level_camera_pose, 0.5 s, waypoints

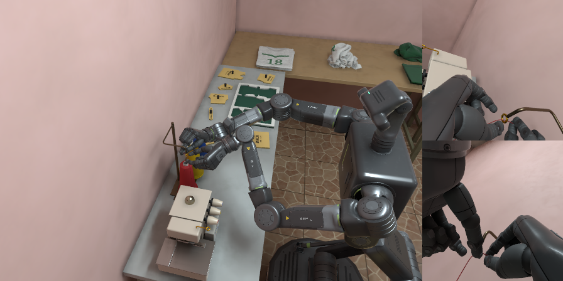R -115 816 846, -64 28 -71, -24 -96 -15, 0, tips 15 42 124, 17 52 125, 6 45 63, -10 42 56, -22 42 51. L -83 822 818, -89 35 29, 24 -18 95, 7, tips 15 -32 124, 15 -63 126, 6 -44 73, -10 -40 65, -21 -39 59. Base. Camera 1127, 0 67 74, 100 1 0
R471704461436528429476404485000t500500500i500500500m500500500r500500500l500500500 L479706455411535529524482595007t500500500i500500500m500500500r500500500l500500500 B500500500

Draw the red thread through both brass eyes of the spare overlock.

R473706466436527428476404486000t501508496i502491497r500501500l501500501 L485703453411535530526483595006t500501500i500501500m500501501r500500501
